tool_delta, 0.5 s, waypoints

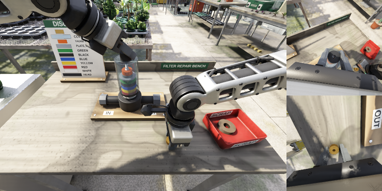R 91 379 186, 0 100 0, -3 0 100, 36. L -48 153 349, 49 71 50, 71 0 -70, 35. Base. Head 0 43. Camera 391, 0 69 73, 100 0 0

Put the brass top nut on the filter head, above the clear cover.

R500500500500500500484 L491500509500500500490 B500500500
